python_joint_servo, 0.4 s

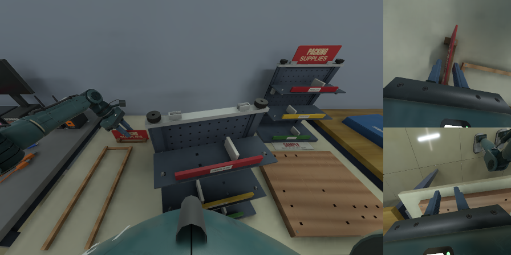R joints -53 34 72 128 68 -111 158, 121 -521 59, 0 0 -100, -8 100 0, 33. L joints 73 45 -76 56 104 -80 -82, 573 311 30, 1 -43 -90, -100 -1 -1, 28. Torso joints 328. Base. Head 0 42. Camera 113 0 475, 74 0 -67, 0 -100 0
right.servo_j([-0.930, 0.598, 1.264, 2.234, 1.192, -1.944, 2.763])
right.gripper.move(0.033)
left.servo_j([1.267, 0.785, -1.326, 0.985, 1.814, -1.396, -1.439])
left.gripper.move(0.028)
torso.move(0.328)
base.move(0.000, 0.000, 0.000)
head.move(-0.001, 0.733)

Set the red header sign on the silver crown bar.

left.servo_j([1.266, 0.785, -1.326, 0.984, 1.813, -1.395, -1.441])
left.gripper.move(0.000)
